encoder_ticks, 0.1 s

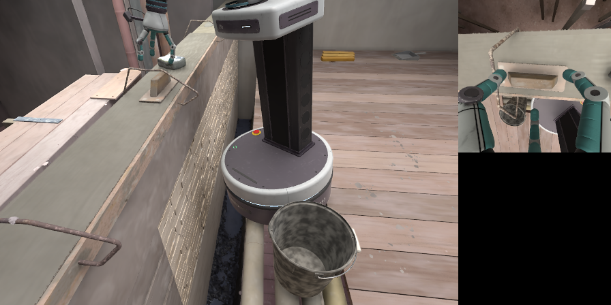R joints 27 27 145 -15 140, 424 -243 676, 23 -6 -97, -96 -20 -22, 89, tips 0 -51 123, 44 26 123, -44 26 123. Torso joints 514. Camera 776 519 906, -52 -60 -61, -75 66 -2
2361,2357,3698,1881,3645,89,0,-51,123,44,26,123,-44,26,123,514

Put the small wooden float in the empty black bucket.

2342,2356,3698,1883,3670,90,0,-51,123,45,26,124,-45,26,124,514
